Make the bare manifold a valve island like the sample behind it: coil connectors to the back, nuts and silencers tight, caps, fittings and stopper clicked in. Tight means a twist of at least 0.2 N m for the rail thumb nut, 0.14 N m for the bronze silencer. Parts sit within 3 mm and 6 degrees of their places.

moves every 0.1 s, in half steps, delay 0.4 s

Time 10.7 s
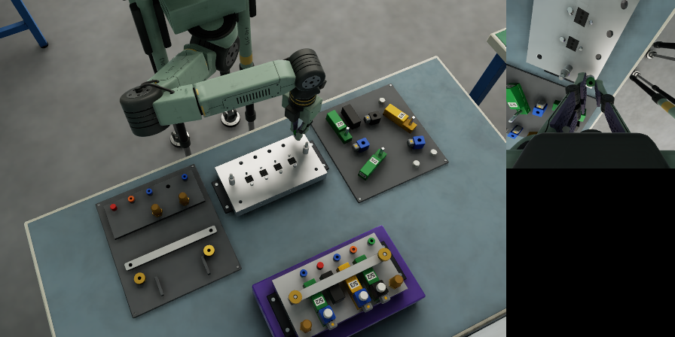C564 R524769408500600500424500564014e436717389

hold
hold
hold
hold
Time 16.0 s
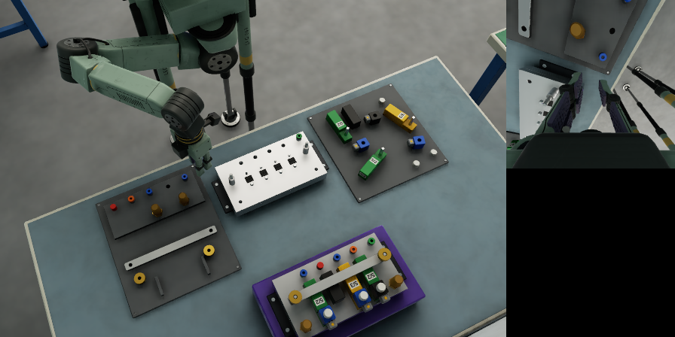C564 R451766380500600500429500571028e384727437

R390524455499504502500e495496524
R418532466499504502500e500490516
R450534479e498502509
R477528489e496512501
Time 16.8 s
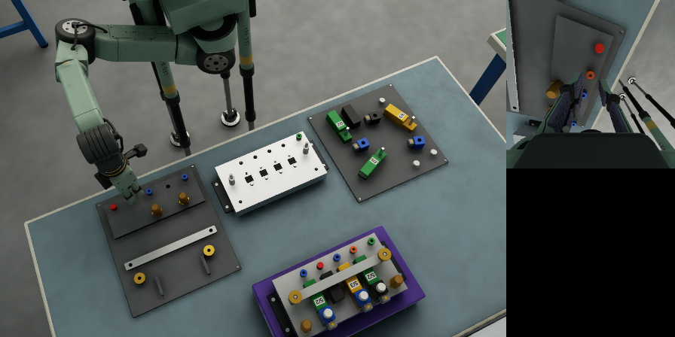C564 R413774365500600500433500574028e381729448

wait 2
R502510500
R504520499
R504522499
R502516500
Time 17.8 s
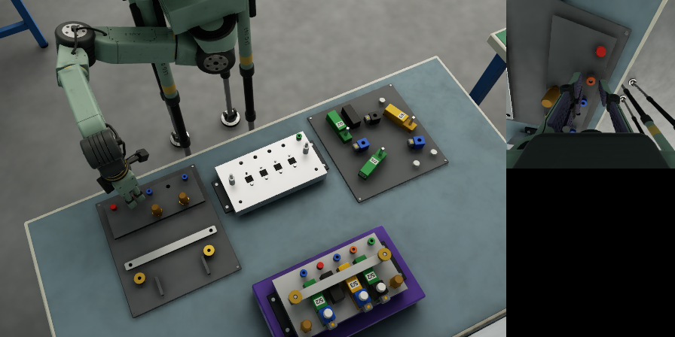C564 R414779365500600500433500574028e380731448

R500500500500500500472
hold
hold
hold
hold
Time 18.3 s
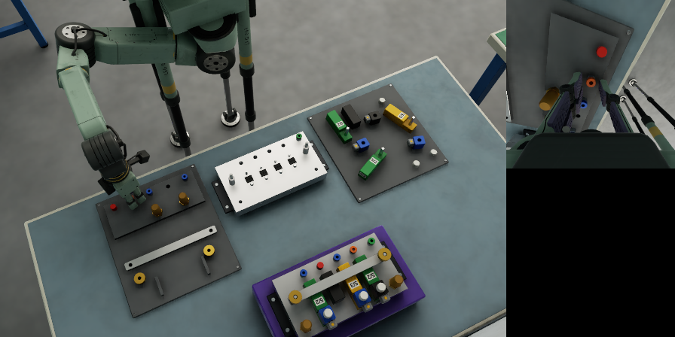C564 R414780365500600500433500574028e380732448

hold
hold
hold
hold
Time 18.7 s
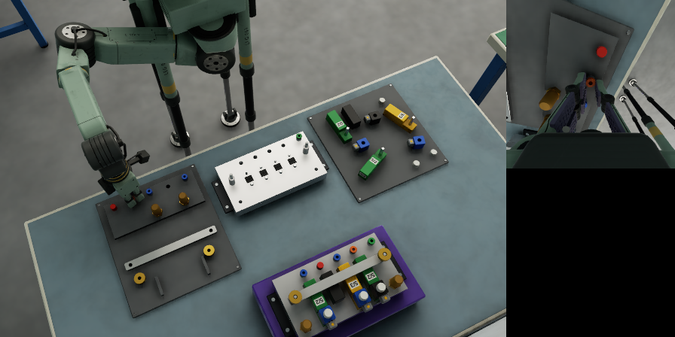C564 R414780365500600500433500574015e380732448

hold
R500488500
R500476500
R500462500
R504456501
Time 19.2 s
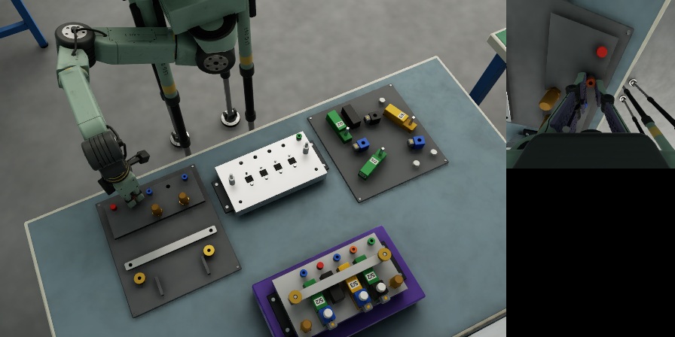C564 R414780365500600500433500574014e380732448

R525456508
R550460519
R581470530
R606482540e514468490
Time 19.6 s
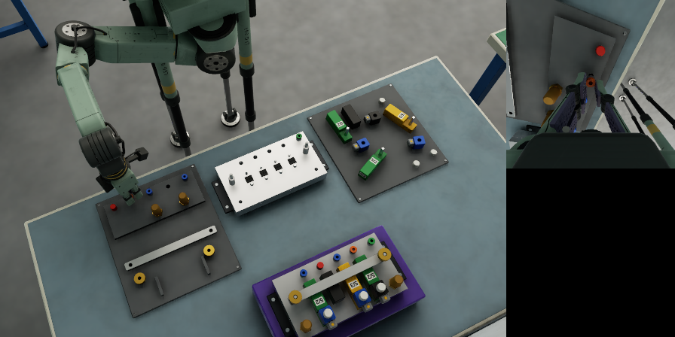C564 R414774365500600500433500574014e381728448

R616494544e517470484
R620498547e518478471
R620500545e515502451
R620500545e521498441
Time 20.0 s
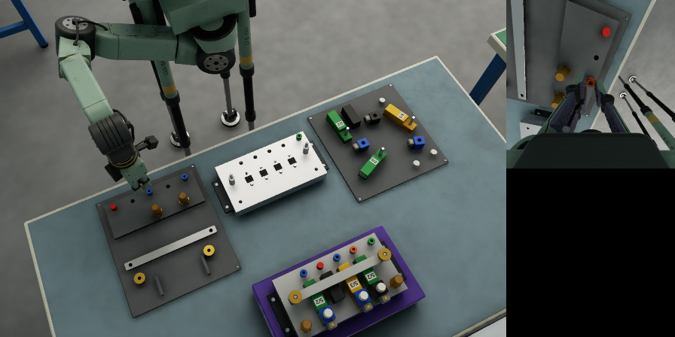C564 R427766370499600499433500574014e383722446

R622502547e529494433
R620500547e537496423
R620502545e545498415
R619502543e558498408
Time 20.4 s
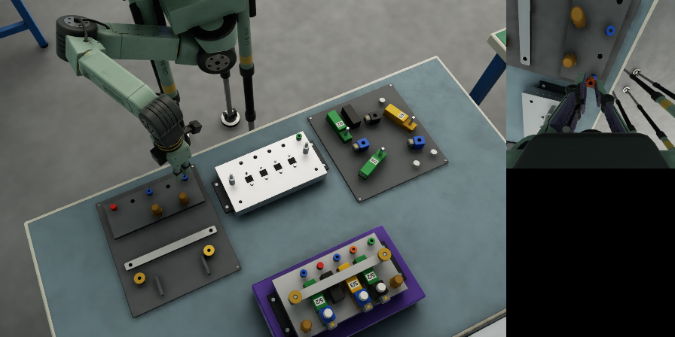C564 R455766380499600499433500574014e387719438

R622500545e572494405
R620500545e582496404
R618502546e593506401
R611506541e598506412
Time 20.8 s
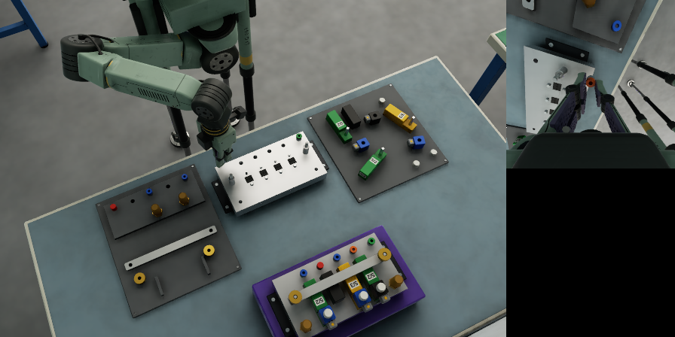C564 R478766389499600500433500574014e397718420

R588514532e584512432
R559518523e558522451
R531516511e532524470
R509512502
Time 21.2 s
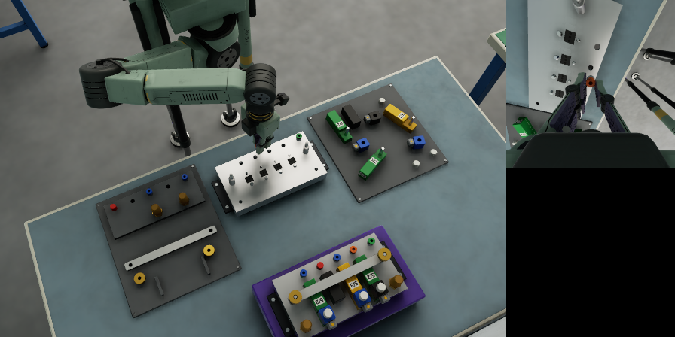C564 R503766399499600500433500574014e417717400

R500506500
hold
hold
hold
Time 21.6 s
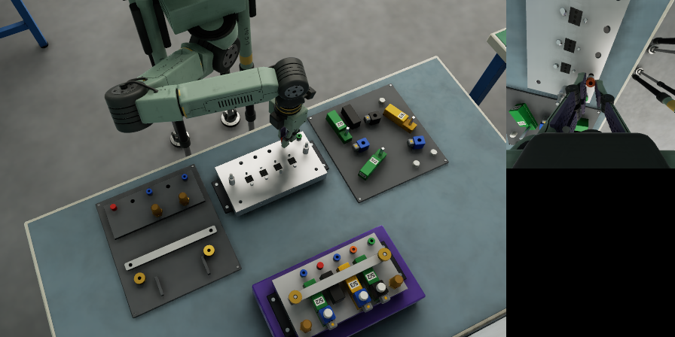C564 R514769403500600500433500574014e425720393

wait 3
R498504500
R499506502502502500500
R499508502
R500510500500500500500
R500514500
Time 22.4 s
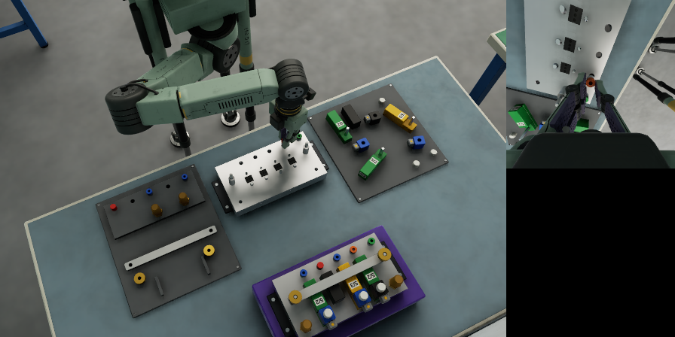C564 R514770403500600500433500574014e425721393

R500514500
R500510500
hold
hold
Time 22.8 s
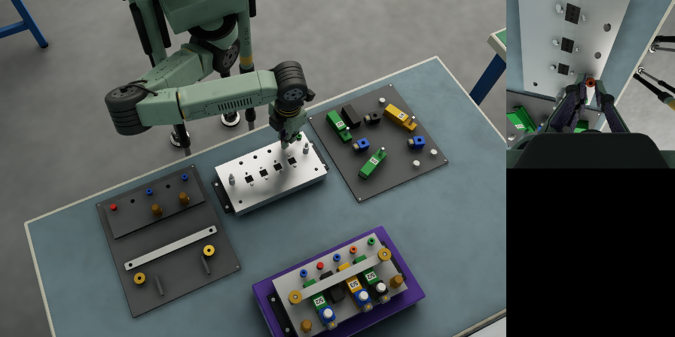C564 R514772403500600500433500574014e424722393

R500512500
R500520500
R500524500
R500524498
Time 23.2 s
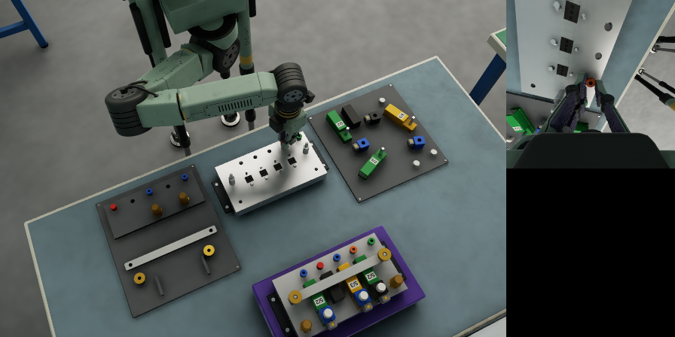C564 R514773403500600500433500574014e424722393

R500524498
hold
hold
R500514500
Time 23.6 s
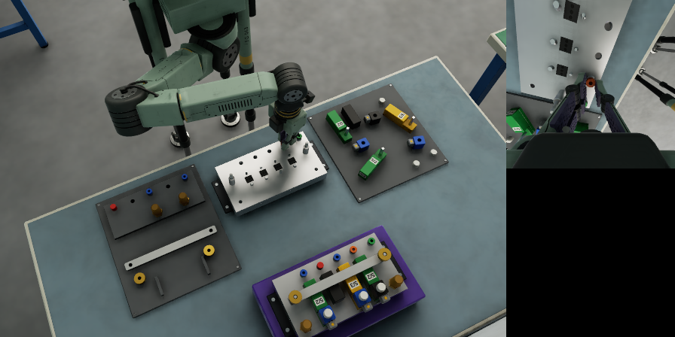C564 R514774403500600500433500574014e425722392

R500506500
R500500500
R500496500
hold
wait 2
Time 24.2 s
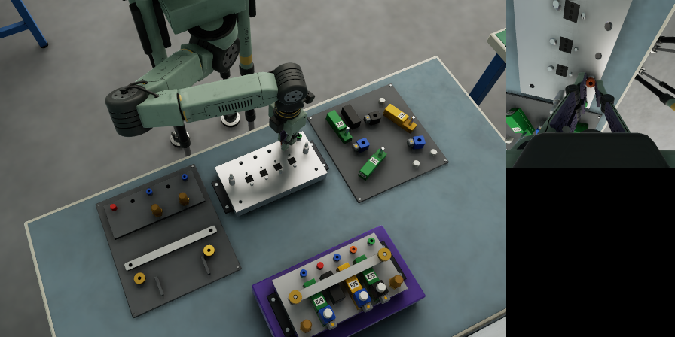C564 R514774403500600500433500574014e424722393

R500496500500500500510
R500496500500500500509
hold
hold
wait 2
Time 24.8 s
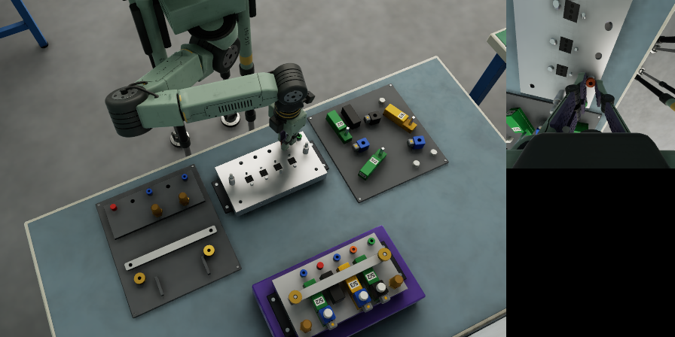C564 R514773403500600500433500574019e424722393

R500486500
R496474499500500500505
R475470492
R450476481
R418484468
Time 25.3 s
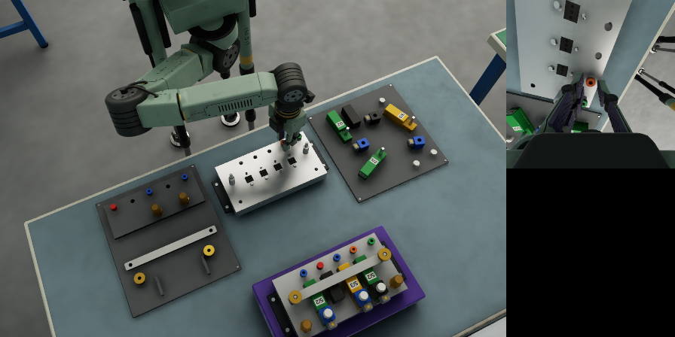C564 R514773403500600500433500574023e424722393

R392494460e403536558
R378498455e397520585
R374500454e402502604
R376500454e418498604
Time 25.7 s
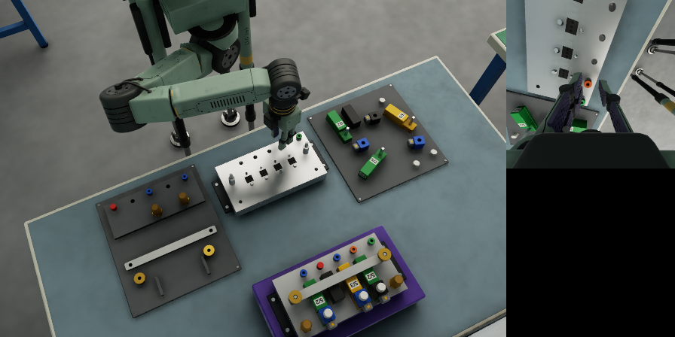C564 R506767400500600500433500574028e415724398

R375500452e433490607
R376500454e447500595
R374500454e460494590
R376502454e469500575
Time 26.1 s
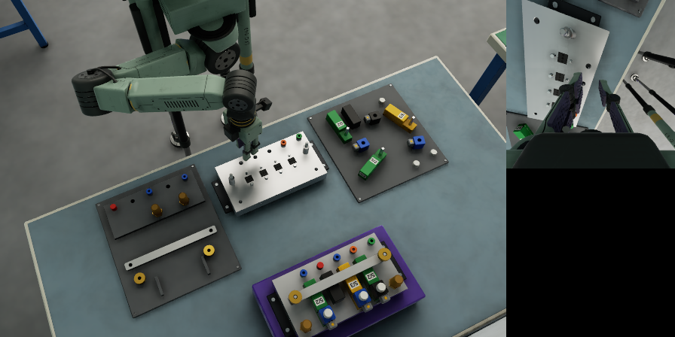C564 R477766390501600500433500574028e394727418

R375504452e479494567
R378514453e485494557
R387522457e487508538
R414532467
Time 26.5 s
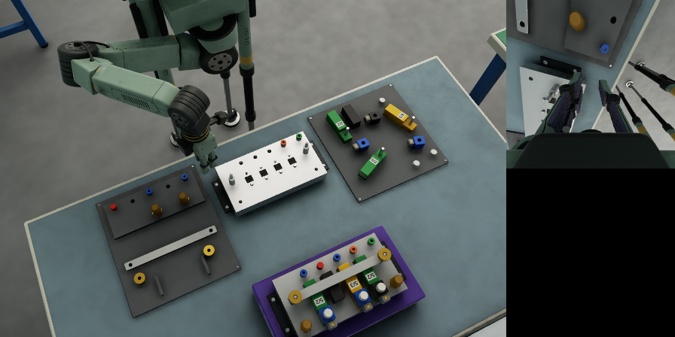C564 R454766381501600501433500574028e384727437

R445538478
R475530490
R493516496
hold
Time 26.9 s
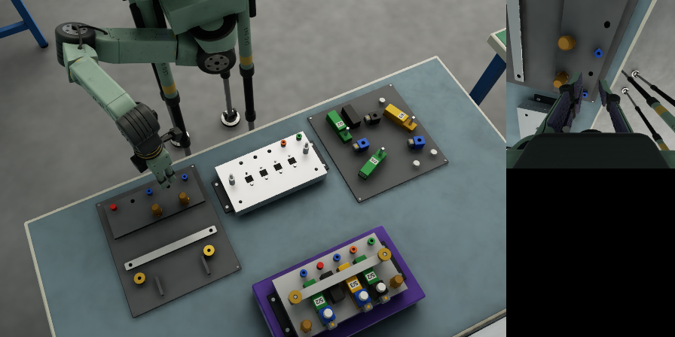C564 R429770372501600501433500574028e381730446

R502502500
hold
hold
hold
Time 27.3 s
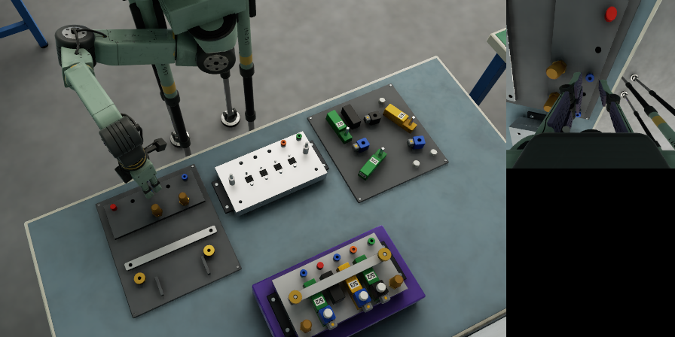C564 R425775370500600500433500574028e380732447

R500508500
R502516500
R502520500
R500516500
R500512500
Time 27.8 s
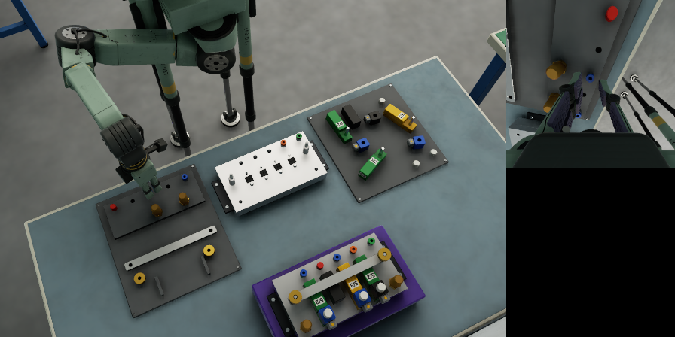C564 R425776370500600500433500574028e380732447

R500506500
R500504500
R500502500500500502472
hold
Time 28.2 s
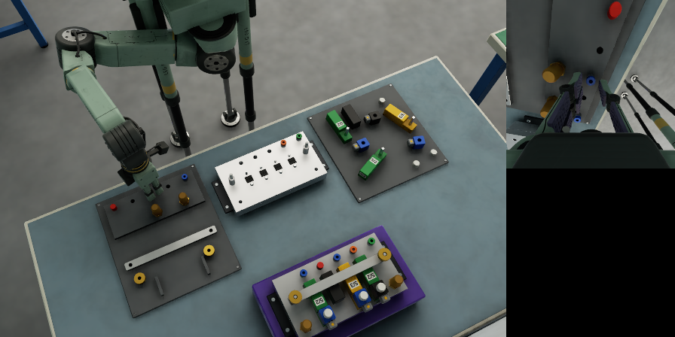C564 R425779370500600500433500574028e379734447

hold
hold
hold
hold
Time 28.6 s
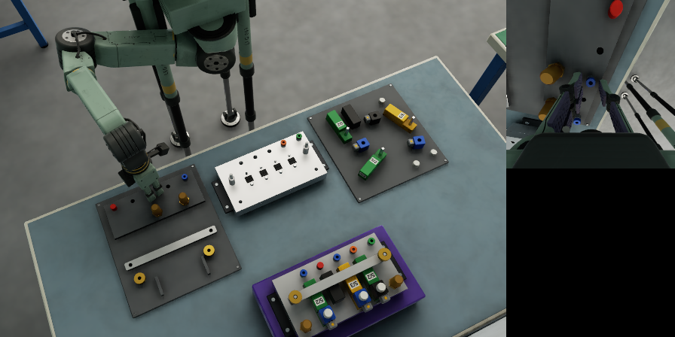C564 R425780370499600500433499574025e380734446

hold
hold
R500488500
R500476500
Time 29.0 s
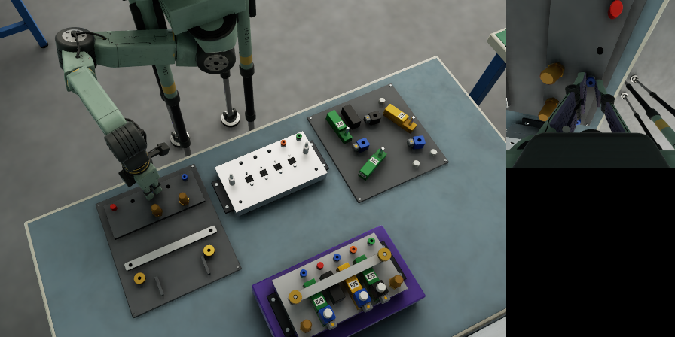C564 R425780370499600500433499574014e380734446

R500464502
R505454503
R525454508
R554458518
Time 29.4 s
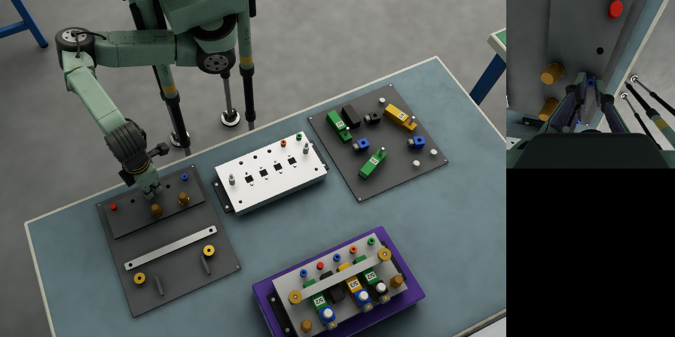C564 R425778370499600500433499574014e380733446

R590472530500500500500
R615484540e521462474
R622494545e525462467
R626498546e530464456
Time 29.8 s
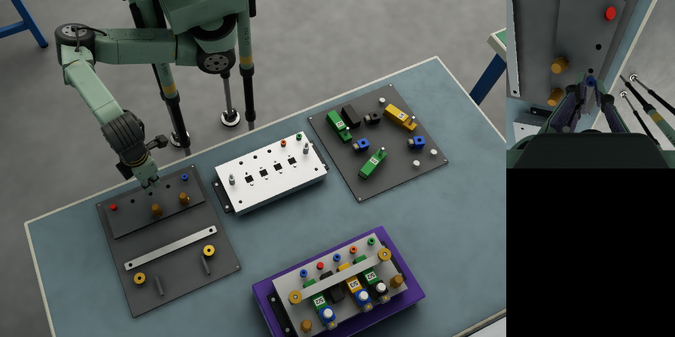C564 R428769372499600500433499574014e382728445

R628500545e533488430
R626502544e538494419
R628502545e549502404
R626502546e564490406
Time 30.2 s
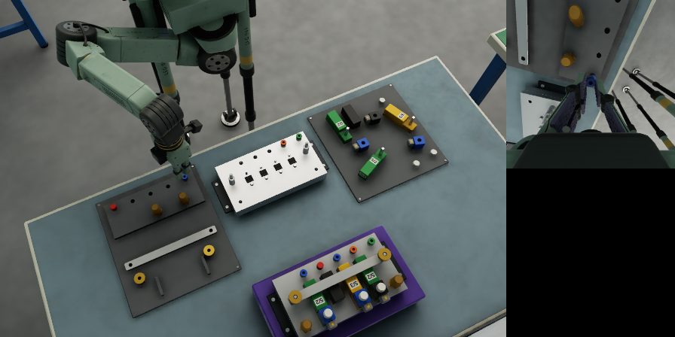C564 R452766380498600500433499574014e387719437

R626504544e575496402
R619506541e584498406
R597512534e574518414
R565518523e553522440
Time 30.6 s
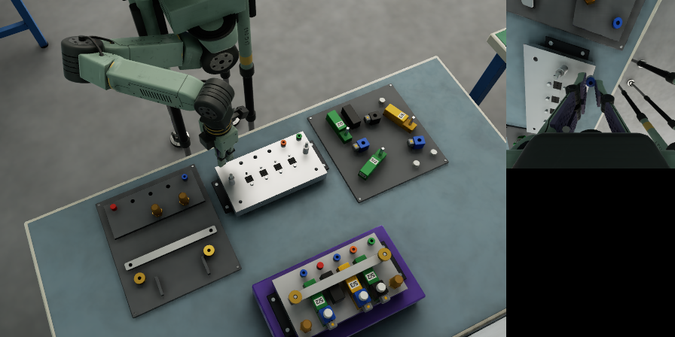C564 R479766390499600500433499574014e398717418

R531518511e524514472
R511512503e506508490
R500506500
hold
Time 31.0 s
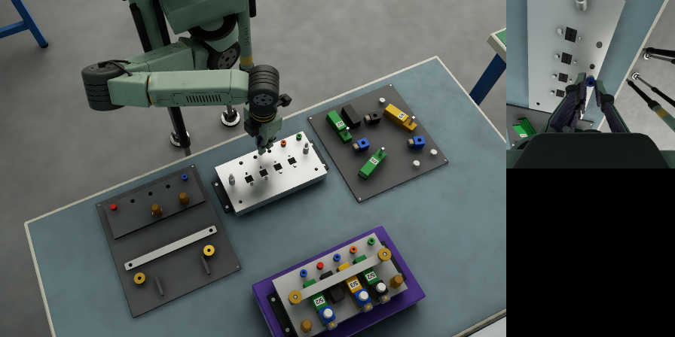C564 R503768398499600500433499574014e414719401

hold
hold
hold
hold
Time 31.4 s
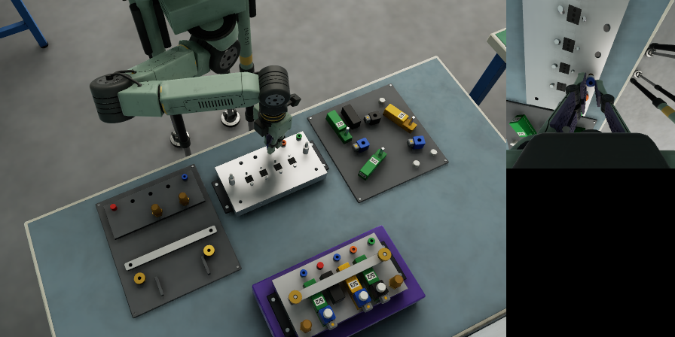C564 R504770398499600500433500574014e415720400

hold
R500502502
R500506502500500498500
R500508502
R500510500
R500512500
R500514500
R500510500
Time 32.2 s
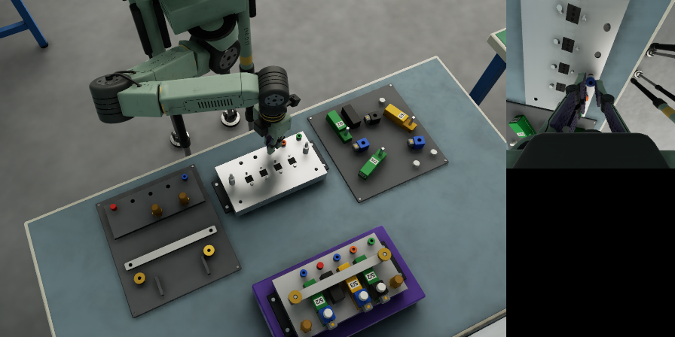C564 R504771399500600500433500574014e414721400

hold
hold
R500512500
R500518500
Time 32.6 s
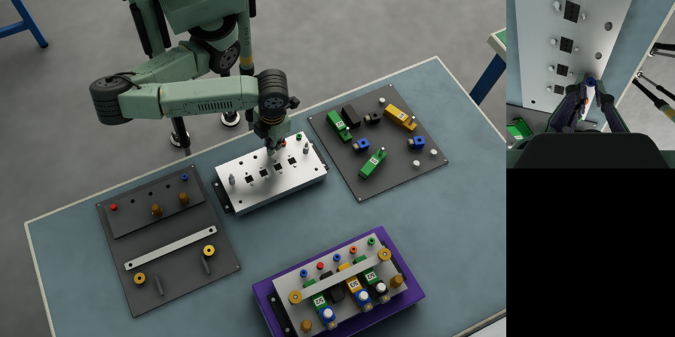C564 R504773399500600500433500574014e414721400

R500522500
R500524500
R500524500
hold
hold
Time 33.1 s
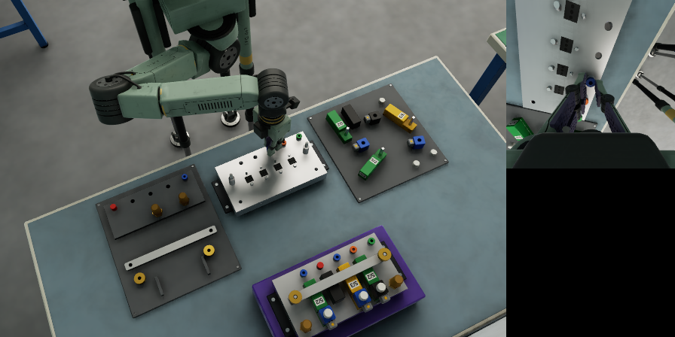C564 R504773399500600499433501574014e414721399

R500514500
R500504500
R500500500
R500496500
R500494500
hold
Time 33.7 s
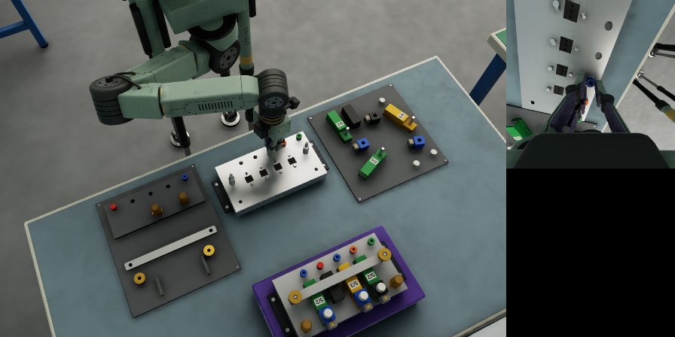C564 R504774399500600499433500574014e414722400

hold
R500494500500500500510
R500494502500500500509
hold
R500502500
hold
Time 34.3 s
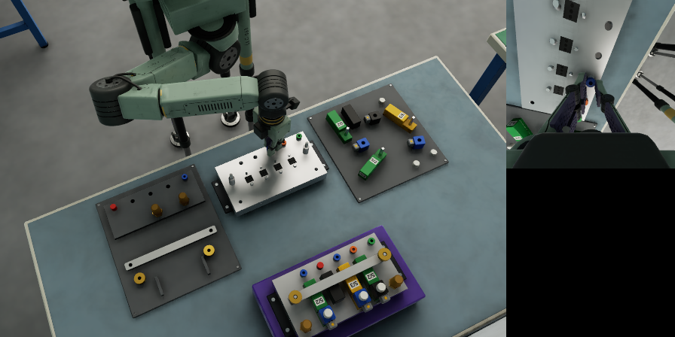C564 R504773399500600500433500574016e414722400

hold
hold
R500488500
R496474499500500500505
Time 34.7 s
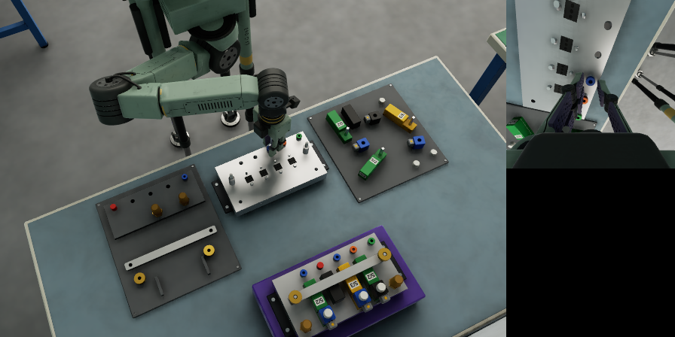C564 R504773399500600500433500574023e414722400

R475470492
R450474481
R416484467
R393494456e420536562
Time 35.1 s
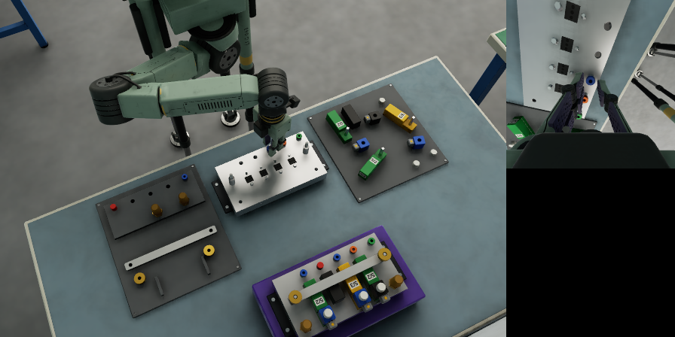C564 R504770399500600500433500574025e414721400

R378500453e418518588
R375500452e425508596
R378500453e443498594
R377500451e455488593
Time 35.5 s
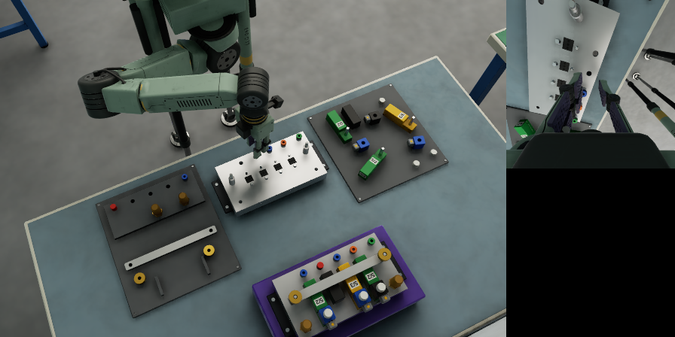C564 R488766392501600500433500574028e401726409

R373500450e465488587
R373500450e472506564
R375500452e483496556
R375502450e487490550
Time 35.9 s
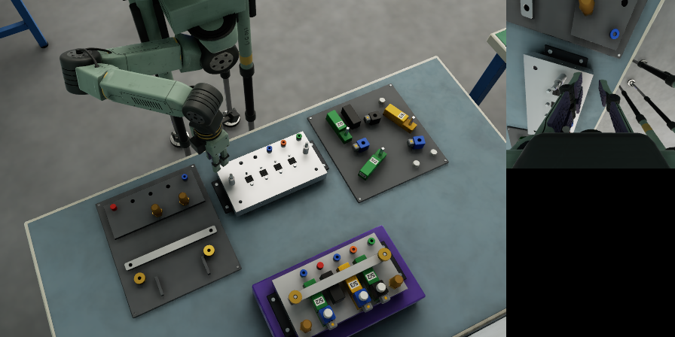C564 R461766382501600500433500574028e387727430

R375502452e491500531
R375504450
R379516451e495508512
R388526455e502490508
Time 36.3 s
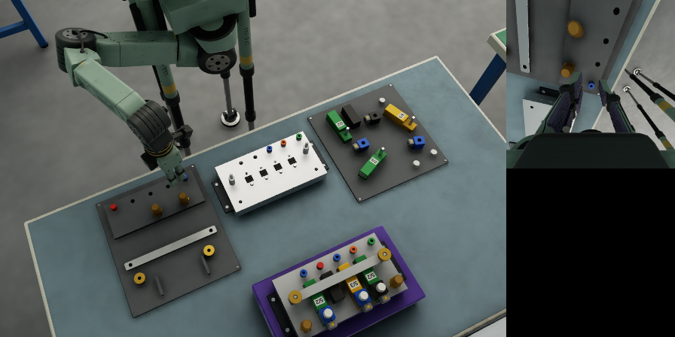C564 R431766371501600500433500574028e383727443

R415534465e500498502
R447538478
R477532489
R493516496
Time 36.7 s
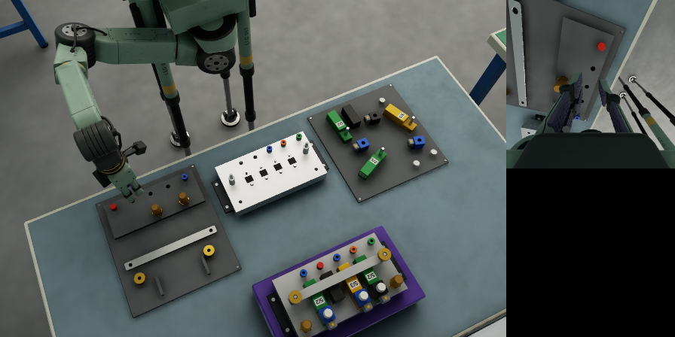C564 R406770361501600501433500574028e381728446

R500506498
hold
hold
hold
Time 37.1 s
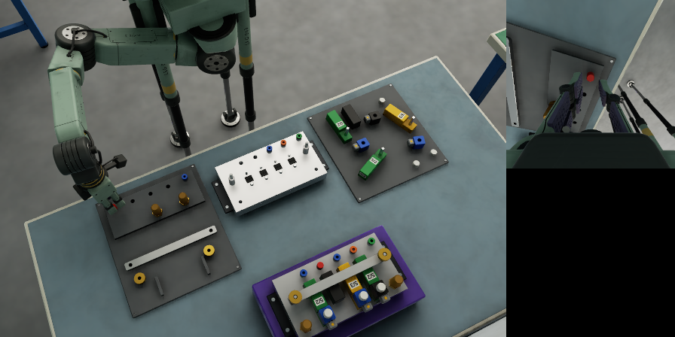C564 R402775359501600500433500574028e381731446

hold
R502506501
R502514501
R500518502
R500514500
R500510500
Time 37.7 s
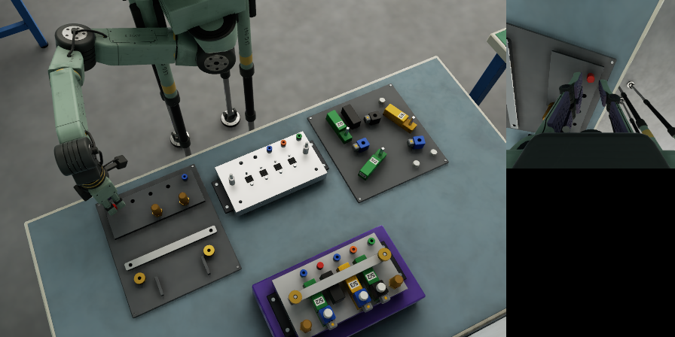C564 R402776359500600500433500574028e381731446

R500506500
R500504500
hold
R500500500500500502472
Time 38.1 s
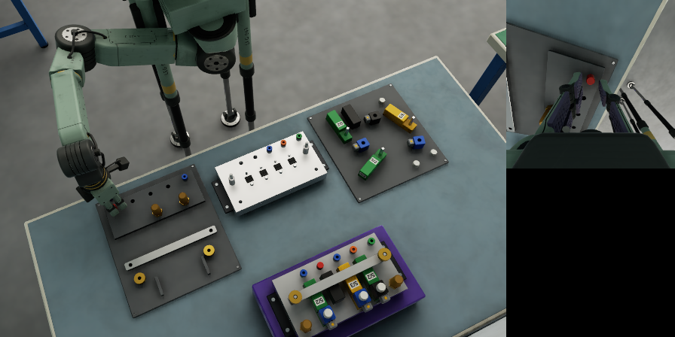C564 R402779360500600500433500574028e380732446

hold
R500500500500500500500
hold
hold
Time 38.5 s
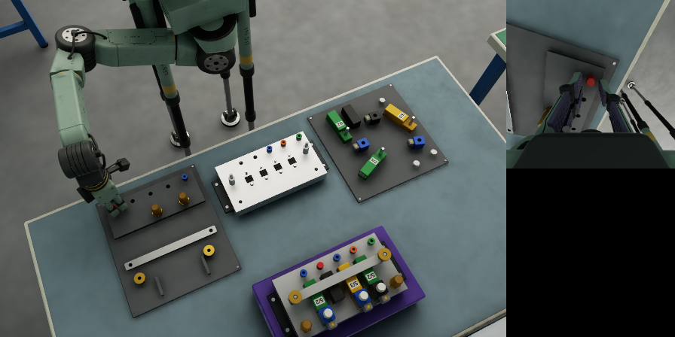C564 R402780360500600500433500574028e380732446

hold
hold
hold
hold
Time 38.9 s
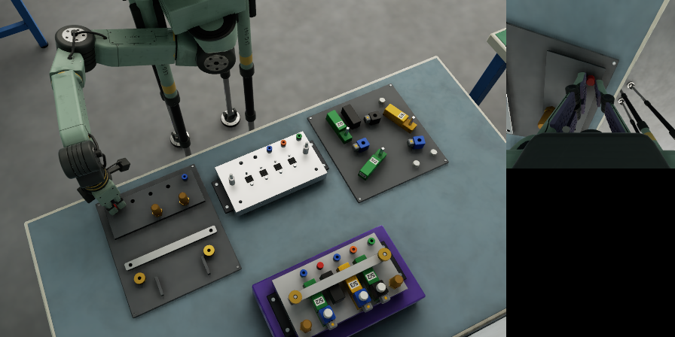C564 R402780360500600500433500574014e380732446

hold
R500488500
R500476500
R500464500
R504456501
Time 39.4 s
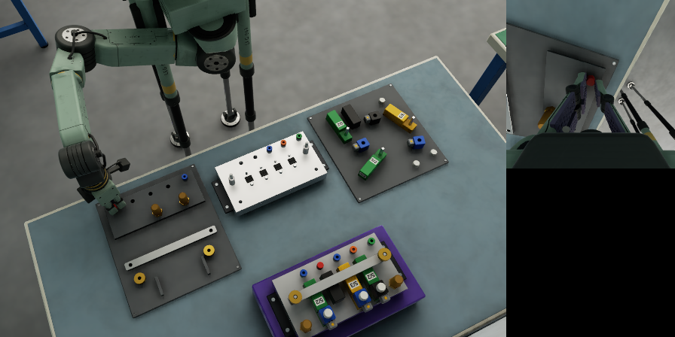C564 R402780360500600500433500574013e380732446

R527452510
R554456520
R589470534
R611484543
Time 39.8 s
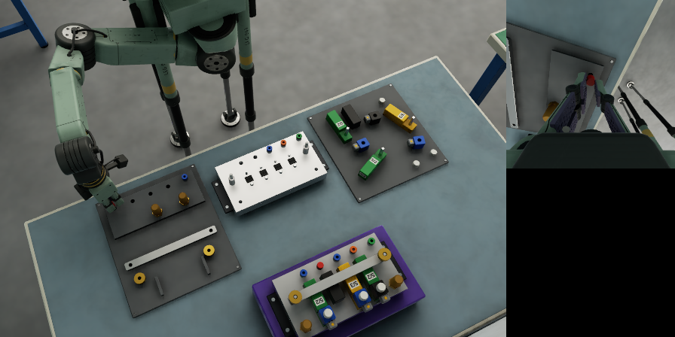C564 R402773360500600500433500574013e381729446

R622494547e511474495
R624498546e514470490
R627500548e514486472
R629500547e511506452
